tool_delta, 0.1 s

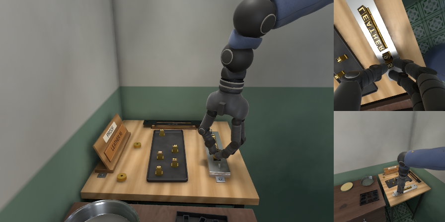R 141 350 586, -11 99 0, 83 9 -55, 4, tips 0 -14 176, 15 16 178, -15 9 177. Base. Camera 406, -1 36 93, 100 1 0

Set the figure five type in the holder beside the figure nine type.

R503498503501500500496t500503499i500496499m500500500 B500500500
